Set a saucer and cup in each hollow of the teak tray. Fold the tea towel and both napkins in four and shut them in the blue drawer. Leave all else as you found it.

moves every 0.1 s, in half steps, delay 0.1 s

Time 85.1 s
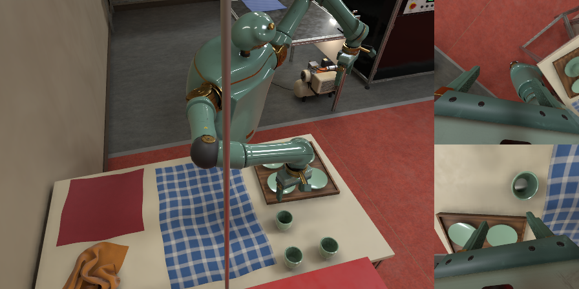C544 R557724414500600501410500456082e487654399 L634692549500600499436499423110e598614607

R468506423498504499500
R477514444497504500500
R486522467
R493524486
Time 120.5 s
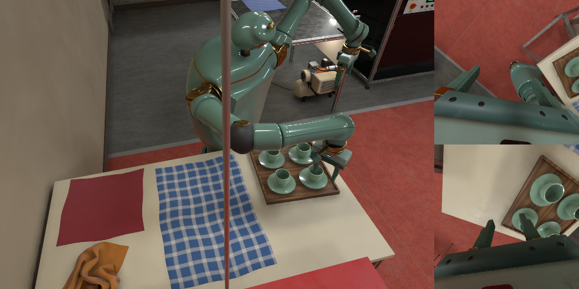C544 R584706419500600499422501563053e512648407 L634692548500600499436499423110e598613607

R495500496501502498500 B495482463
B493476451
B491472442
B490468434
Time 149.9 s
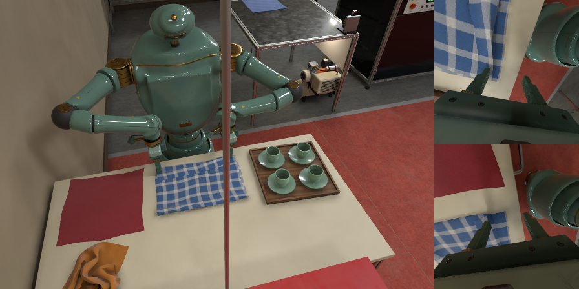C544 R430742468500600500476500597070e360669460 L502743489500600500476500597070e570684514

R476478480 L499492506
R476480480 L500492502
R476480480 L500492502
R476478478 L500492502
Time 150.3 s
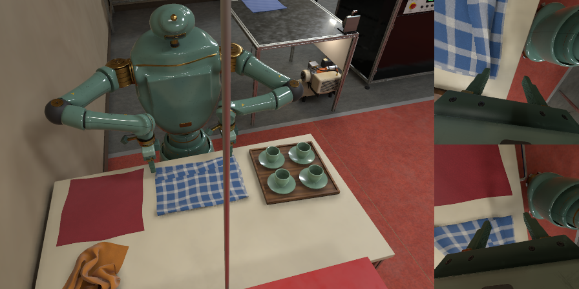C544 R425737464500600500476500597070e354665463 L502742489500600500476500597070e570682514

R476478478 L500492502
R476480480 L500492502
R476480480 L500492502
R476480480 L500492502
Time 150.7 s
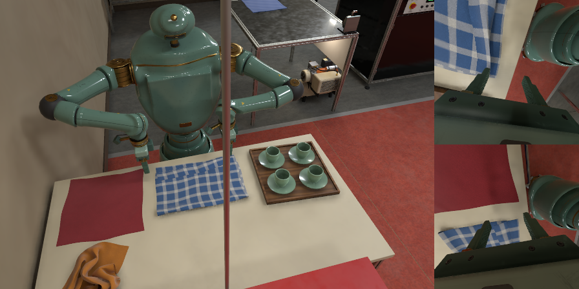C544 R420733459500600500476500597070e349663466 L501740490500600500476500597070e571681514

R476480478 L500492502
R474480478 L499492504
R476480480 L499492504
R476480480 L500492502
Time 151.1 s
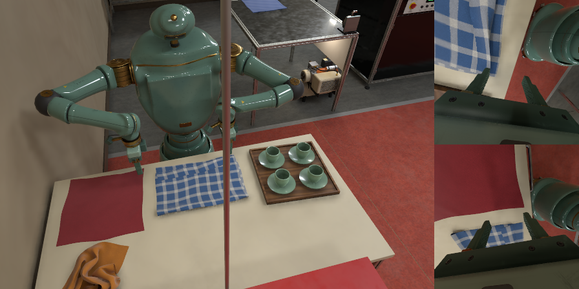C544 R415729455500600500476500597070e345661470 L501739490500600500476500597070e571680514

R476480478 L500492502
R478480480 L500492502
R481482485 L500494502
R484486488 L500494502
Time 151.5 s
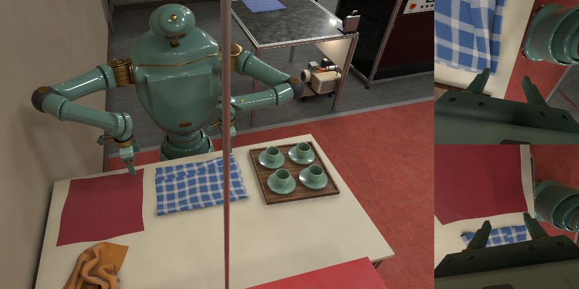C544 R410724450500600500476500597070e342659472 L501737490500600500476500597070e571679514

R490492491
R495496495
hold
R500498500
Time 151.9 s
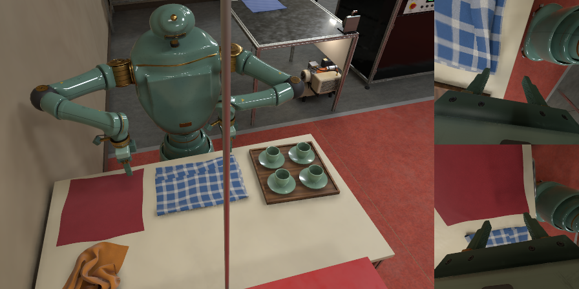C544 R408723448500600500476500597070e340658474 L501737491500600500476500597070e571678514

hold
R502500500500500500494 L498498500500500500494
R512504501 L498498491
R524508502500500500488 L498498481500500500488
R538512503 L499500471
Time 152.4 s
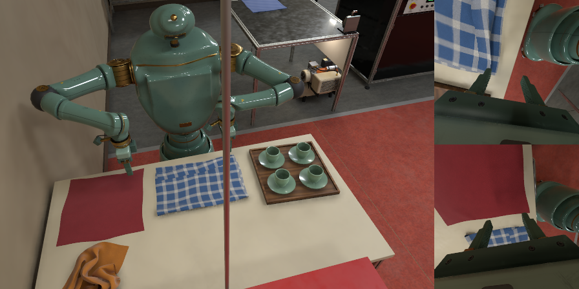C544 R409723448500600500476500597064e341658473 L501737490500600500476500597064e570678513

R551514504500500500489 L498500463500500500488
R555516502 L499498461
R553518502500500500489 L499498461500500500489
R553516502 L497498460
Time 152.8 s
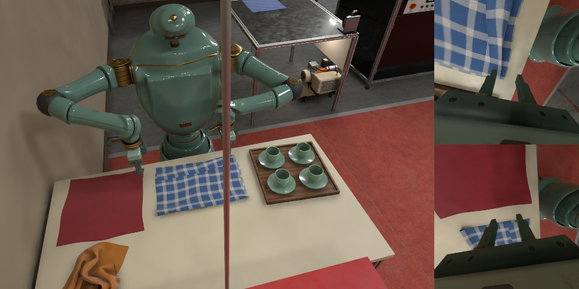C544 R419726448500600500476500597041e350659467 L501737482500600500476500597041e568678510

R553516502498498500488 L499498459498500500488
R555516502 L499498459
R555516502500500498490 L499498461500498500491
R553516502 L497500460
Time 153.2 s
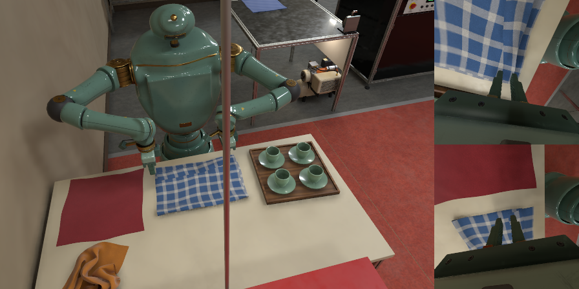C544 R430730449499600500476500597018e360661461 L501736473500600500476500597018e565678507

R551518502500500500494 L497500460498500500493
R547526501 L498508465
R541534499 L501518469
R528538496 L499526477
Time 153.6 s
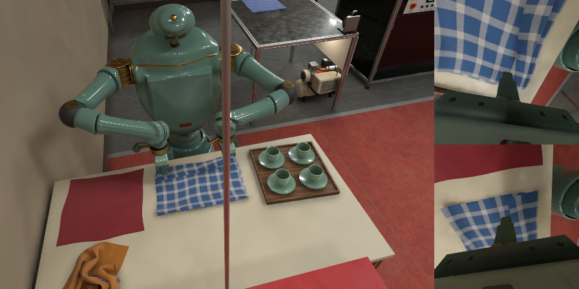C544 R441735449499600500476500597000e371664457 L500737465501600500476500597000e562679504

R517538496 L499528485
R509532496 L500524492
R507524497 L499516494
R502512499 L499508498
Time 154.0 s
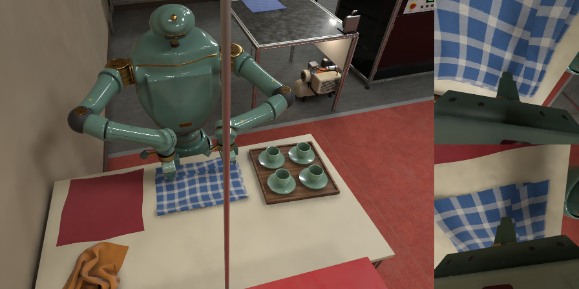C544 R446743448499600500476499597000e376669455 L500743461501600500476500597000e560683503

hold
hold
hold
hold
